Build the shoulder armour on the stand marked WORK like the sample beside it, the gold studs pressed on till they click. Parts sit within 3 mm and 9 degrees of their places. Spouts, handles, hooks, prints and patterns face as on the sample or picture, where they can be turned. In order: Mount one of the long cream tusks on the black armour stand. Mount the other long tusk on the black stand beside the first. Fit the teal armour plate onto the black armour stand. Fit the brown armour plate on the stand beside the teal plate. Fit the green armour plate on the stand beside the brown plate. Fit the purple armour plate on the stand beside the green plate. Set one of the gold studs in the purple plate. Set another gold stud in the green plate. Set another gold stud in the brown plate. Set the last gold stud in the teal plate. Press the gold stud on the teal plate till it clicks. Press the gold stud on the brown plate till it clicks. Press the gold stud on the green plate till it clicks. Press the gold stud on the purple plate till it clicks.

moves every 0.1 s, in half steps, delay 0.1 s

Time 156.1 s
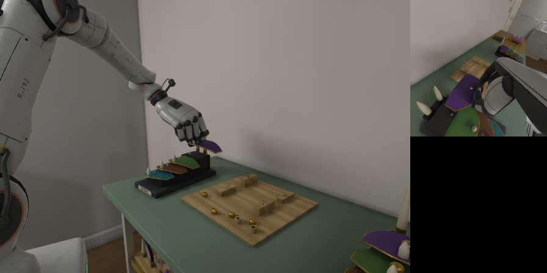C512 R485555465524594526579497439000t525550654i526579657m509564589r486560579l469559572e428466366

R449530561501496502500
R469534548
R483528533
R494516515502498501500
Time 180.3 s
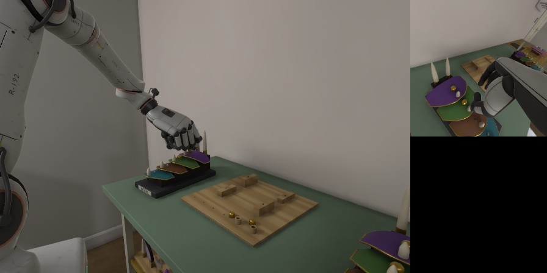C512 R479563463515595526593496463011t524544655i525590657m509562605r486557593l469555585e425462360

R554522411500524500500l501500500
R554528411498524499500
R554530413498522499500
R556532411498522499500
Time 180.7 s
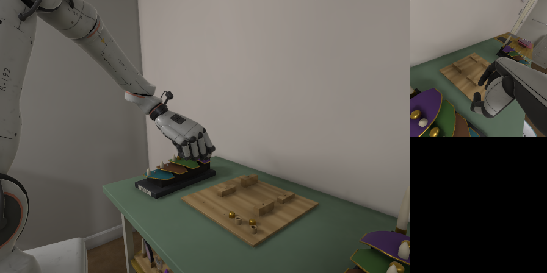C512 R491567444519595524585497447011t524544655i525590657m509562606r486557594l470555585e428459353

R556530411498524499500
R554530411498524499500
R554530413498524499500
R554530413499526498500
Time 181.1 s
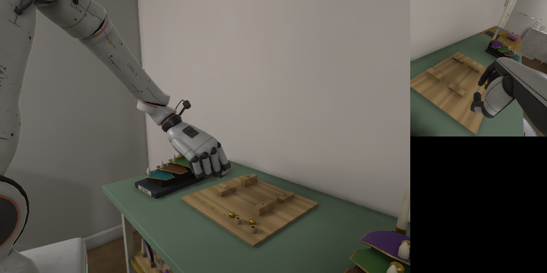C512 R503574425522595520575497434011t524544655i525590657m509562606r486557594l470555585e431458349

R554530413499526498500
R553528415498524499500
R551526416498520499500
R548526420498518499500
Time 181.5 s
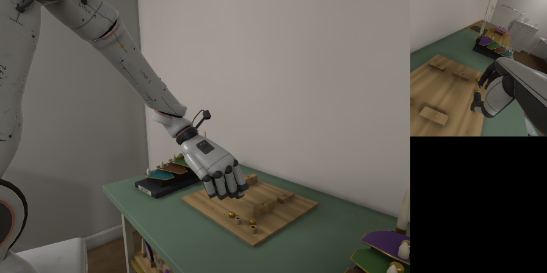C512 R515580406525595516562497421011t524544655i525590657m509562606r486557594l470555585e436458347

R537520439499514498500
R526514455499510498500
R512504478498506499500
R504500493
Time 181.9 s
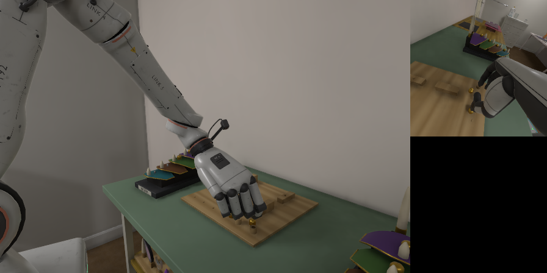C512 R524585393527595513553496415011t524544655i525590657m509562606r486557594l470555585e440459346

R500498500
hold
hold
hold
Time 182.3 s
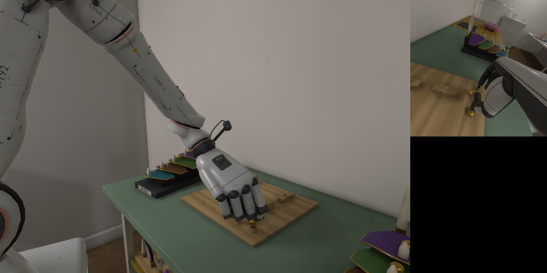C512 R525585392527596512552496415011t524544655i525590657m509562606r486557594l470555585e440459346

hold
hold
R500498500
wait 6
R508508502
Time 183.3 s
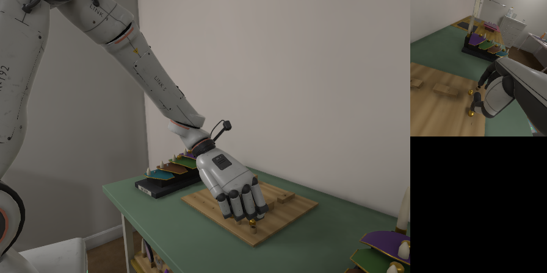C512 R525585392527596512552496415011t524544655i525590657m509562606r486557594l470555585e440459346

R517518507501500498500
R520524509
R516526508
R507526504
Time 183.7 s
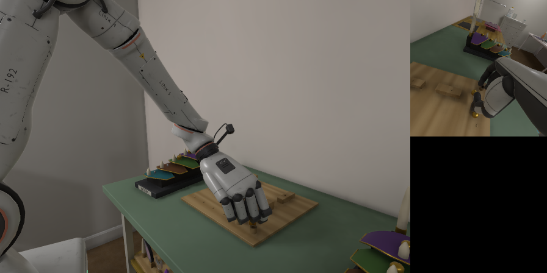C512 R528589394528595511552495415011t524544655i525590657m509562606r486557594l470555585e443461350

R501522498
R499514498
hold
hold
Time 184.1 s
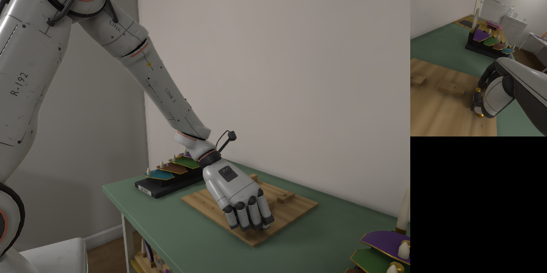C512 R529594394528595512552495415011t524544655i525590657m509562606r486557594l470555585e446463353

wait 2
Rt500505500i500495500
hold
Ri500495500
Rt500503500i501495500
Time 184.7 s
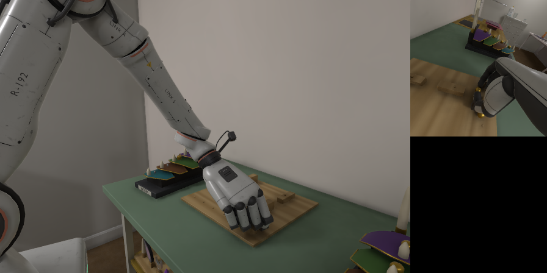C512 R529594394528595512552495415006t524547655i525587657m509562606r486557594l470555585e446463353

Ri501495500
Rt500498499i500499499
Rt500502498i500497497m500500498r500500498l500500498
Rt501506496i501493495m500499495r500500496l501500496
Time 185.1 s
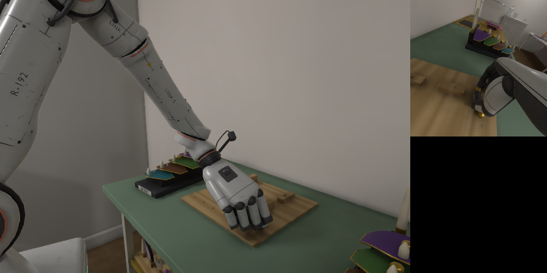C512 R529594394528595512552495415003t524548655i526584657m509562606r486557594l470555585e446463353

Rt502510496i502491496r500500496
Rm500500495r500500496l501501496
Rt501510497i501492497m500500495r500500496l501501496
Ri501491497r500500496
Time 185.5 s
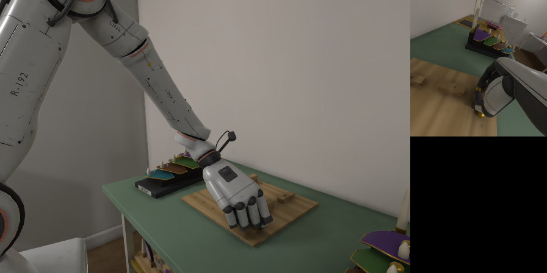C512 R529594394528595512552495415001t525549653i526582656m509561600r486557589l470556581e446463353

Ri501491496m500500496r500501496l500501497
Rt501510496i502490496m500500496r500501496l500501497
hold
R501490498m500500496r499501496l500501497
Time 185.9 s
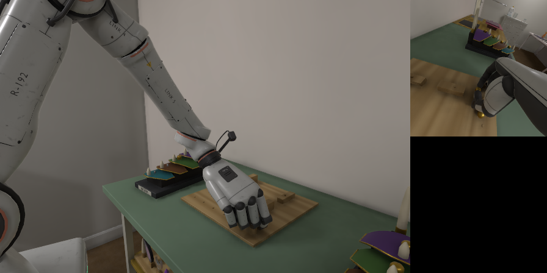C512 R529594394528595512552495415001t525550654i526582656m509562595r486558584l470557576e446463353

R501472498
R495454503500498500500m500501497r499502498l500501498
R485444510500496500500
R471438523500492500500m500502498r500502499l500501499
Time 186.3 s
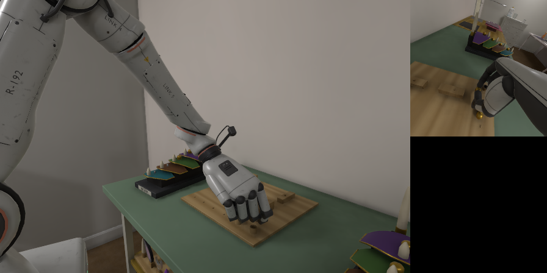C512 R529589395528595512553495415001t524550654i526582657m509562591r486558581l469558573e444461350

R459432537500488500500
R448432546500486500500
R438438556500484500500
R432458563502480501500
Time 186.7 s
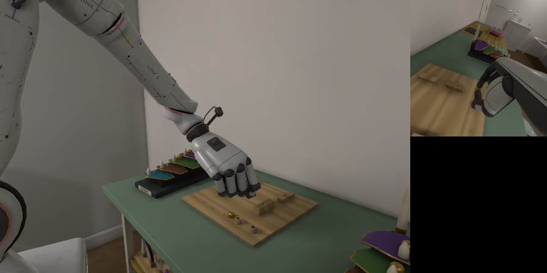C512 R520574403527595514560495420002t524550654i526582657m509564589r486560580l469559573e436457344

R426476567501476502500
R423492571499472502500
R423500573500474500500
R423502571502476501500
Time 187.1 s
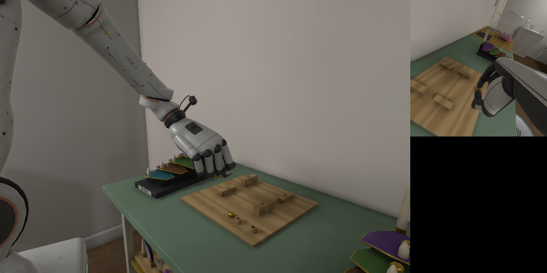C512 R504568418524595518572495431002t524550654i526582657m509564589r486560580l469559573e430456343

R423502571501474502500
R423502573501472502500
R425502571501472502500
R426500569501474502500
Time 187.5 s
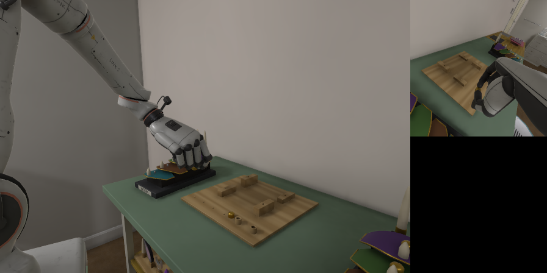C512 R487569434521595522584494446002t524550654i526582657m509564589r486560580l469559573e426457347

R426498569501474502500
R429496566501476502500
R431494565503480503500
R440492555502484501500
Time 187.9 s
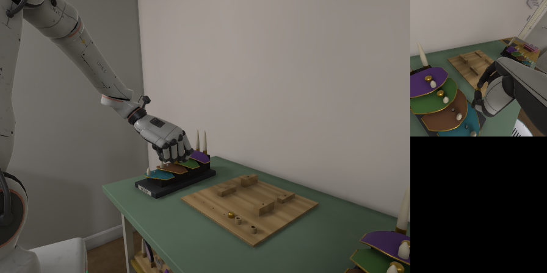C512 R470568449516596525593494463002t524550654i526582657m509564589r486560580l469559573e422459351

R456494542502486501500
R473494526501490502500
R489498510
hold
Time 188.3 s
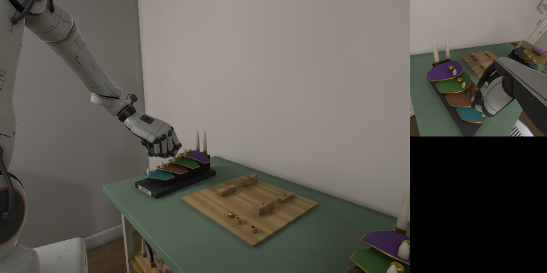C512 R460567459513596526596495472002t524550654i526582657m509564589r486560580l469559573e420460355

hold
R502498499502500501500
hold
hold
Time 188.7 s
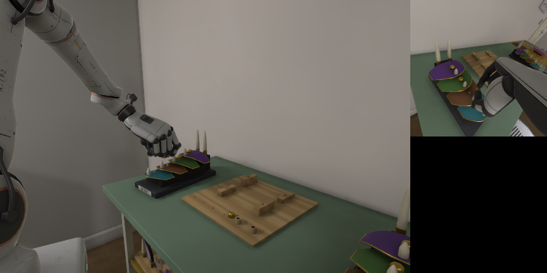C512 R459567460512595527596495472002t524550654i526582657m509564589r486560580l469559573e420460355

hold
Rt503510496r499501499
hold
hold
R502508507
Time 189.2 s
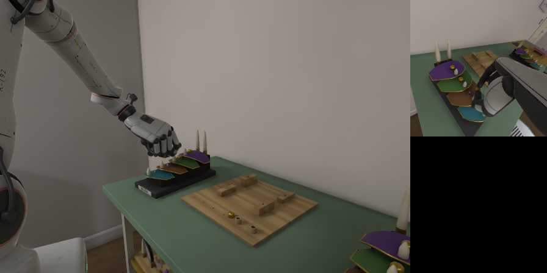C512 R460567460512595527596496472002t525550654i526582657m509564589r485561579l469559572e420460355

R506518518
R507524520
R508524517
R504520509
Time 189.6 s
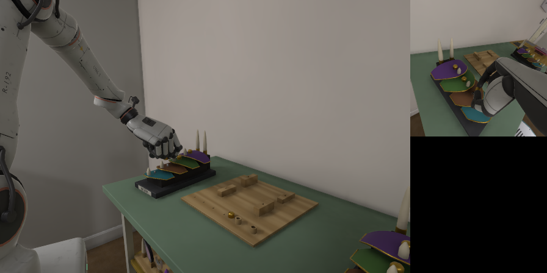C512 R460571463512596527596495472002t525549654i526582657m509564589r485561579l469559572e420462359

R501518502
R499518498
R501518498
R501510498
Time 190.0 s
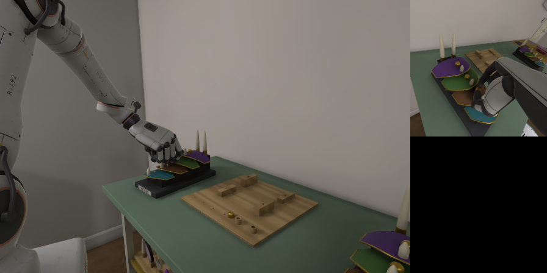C512 R461576464512595527596496472002t525549654i526582657m509564589r485561579l469559572e420464362

hold
hold
hold
Rt501505498i501495498
Rt499500500i500499500
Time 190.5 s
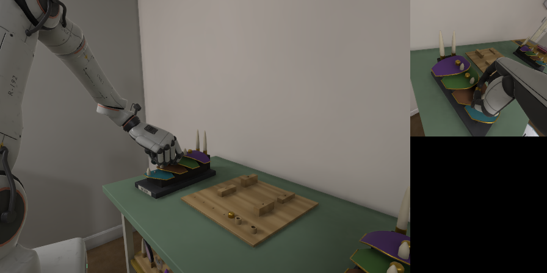C512 R461577464512595527596496472002t526549654i526582657m509564589r485561579l469559572e420464363

Rt500499500i500501500
Rt500498500i500502500
Rt500498500i500502500
Rt500497500i499503500
Rt500495500i499507500m500499506r500498505l501498503
Rt499496500i499505500m500499508l500498504
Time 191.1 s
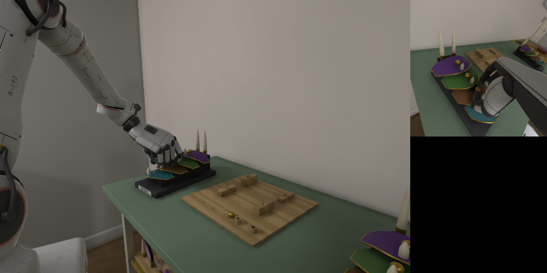C512 R461577464512595527596496472007t526546655i526585657m509564589r485561579l469559572e420464363

Rt499499500m500499508r501496506l501497508
Rm500500509r500499507l500499505
R501488498m500500508
R501472498m500499506r500500506l501500502
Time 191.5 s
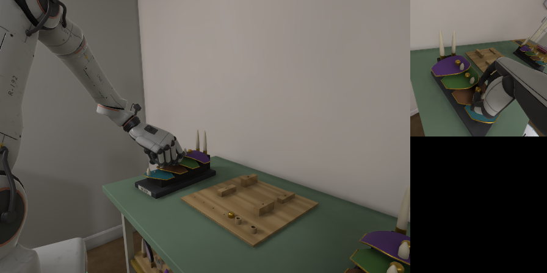C512 R461577464512595527596496472011t525544655i525590657m509562599r486557587l469556580e420464363

R503458495500502500500m499500503r500500503l501500502
R508454486500508500500r500500503l501500502
R519460474500518500500m500500501r500500502l500500502
R529470462500528500500m500500501
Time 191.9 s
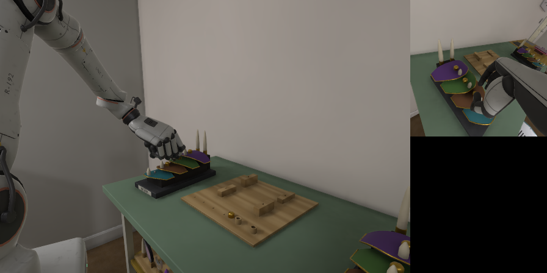C512 R462569463513595527595496470011t525544655i525590657m509562605r486557592l469556582e421462359

R536484456500530500500l501499502
R539492452500528500500
R537498452498530499500
R531504461498532499500
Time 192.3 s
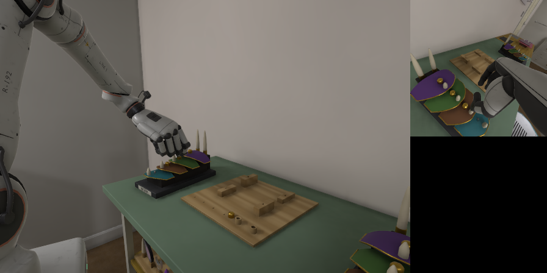C512 R469565454518595524587496451011t525544655i525590657m509562605r486557594l470555584e422461357

R530512464498534499500
R533518459500536500500
R537520452500536500500
R537520452498536499500
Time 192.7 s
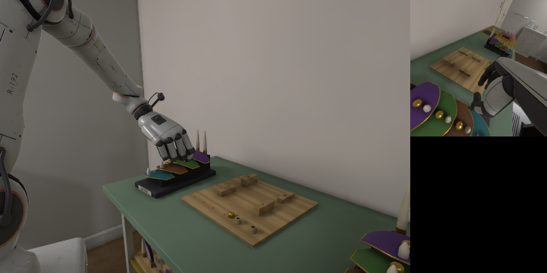C512 R477568445523595518571496430011t525544655i525590657m509562605r486557594l470555584e425463360

R537520452498536499500
R537520454500534500500
R539520452500534500500
R539520454498534499500
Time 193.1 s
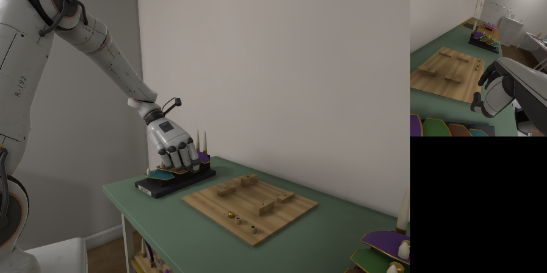C512 R486572435528595512550496413011t525544655i525590657m509562605r486557594l470555584e429465363

R539520454498536501500
R537520454499536502500
R533516459500534500500
R528512466500534500500
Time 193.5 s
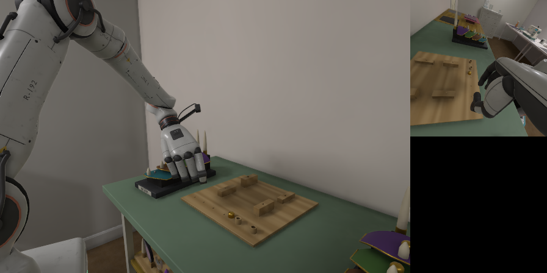C512 R494577425529596503525496403011t525544655i525590657m509562605r486557594l470555584e436468367

R525512467498532499500
R531514463498528499500
R536518456500528500500
R545520448500532500500
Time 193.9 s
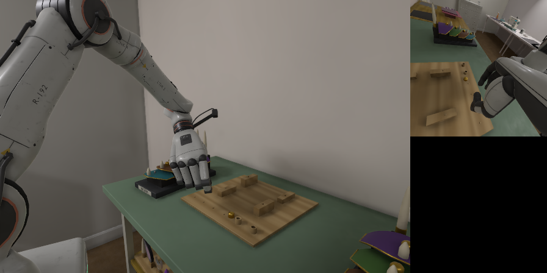C512 R501580417529596496501495400011t525544655i525590657m509562605r486557594l470555584e442471369

R543520447500530500500
R535516455500526500500
R522508471500518500500
R509502488
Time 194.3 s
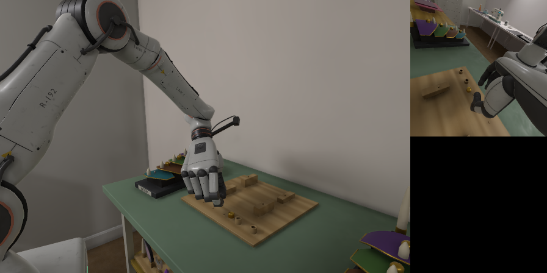C512 R510585406527596489479495402011t525544655i525590657m509562605r486557594l470555584e450474369

hold
hold
hold
hold
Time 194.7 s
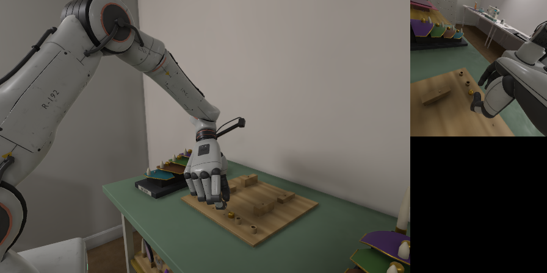C512 R511585405527596488476495403011t525544655i525590657m509562605r486557594l470555584e451475369

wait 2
R510508494
R519518492500502500500
R521524491
R516524494
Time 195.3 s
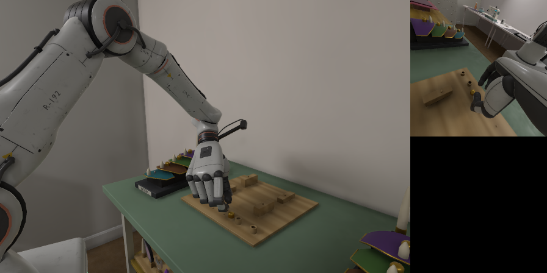C512 R513588404526596488475495403011t525544655i525590657m509562605r486557594l470555584e453476370

R507524496
R503522497
R501512496
hold
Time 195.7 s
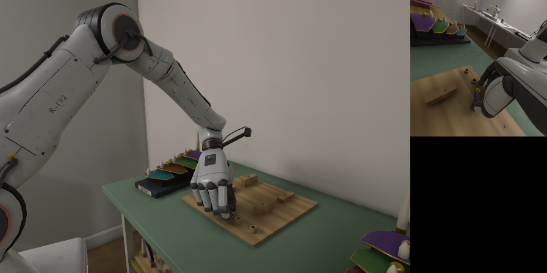C512 R515593404526596488475495403011t525544655i525590657m509562605r486557594l470555584e455479371

hold
hold
hold
Rt500505500i501494500
hold
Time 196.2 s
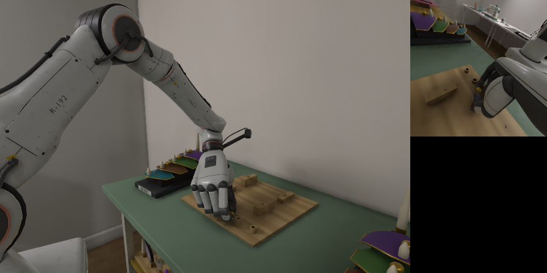C512 R515594404526596488475495403011t525544655i525590657m509562605r486557594l470555584e455479371

Ri501494499
Rt500502500i500494499
Rt500498500i500494500
Rt500501499i500497499m500500499r500500499l500500499
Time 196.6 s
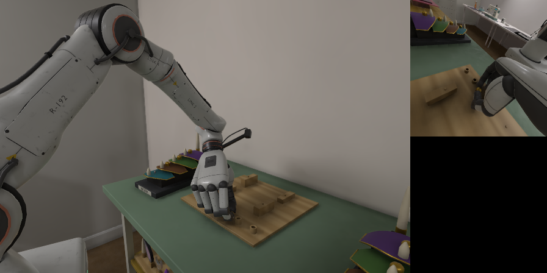C512 R515594404526596488475495403003t525548655i526583657m509562605r486557594l470555584e455479371

Rt500505497i501495497m500500495r500500496l500501497
Rt501509496i501494495l501501496
Rm500500495r500500496l501501496
R499498498t501510496i501492496m500500496r500500496l501501496
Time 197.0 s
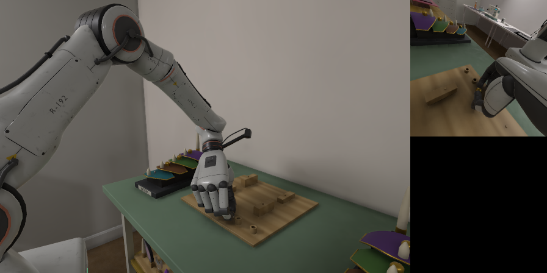C512 R515594404526596488475495403002t524548654i526581656m509562601r486557590l470556581e455479371

Rm500500496r500500496
Rt501511496m500500496r500501496l500501497
Ri502491496m500500496r500501496l500501497
R499490498m500500496r500501496l500501497
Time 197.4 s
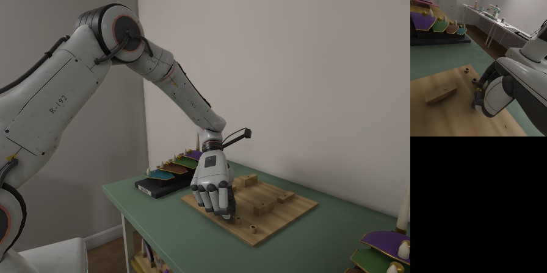C512 R515594404526596488475495403002t524549654i526581656m509562596r486557586l470558577e455479371

R499474498m500500496r500501496l500501497
R493462502501496498500m500501496l500501497
R483458510501490498500r499502498
R468464519500480500500
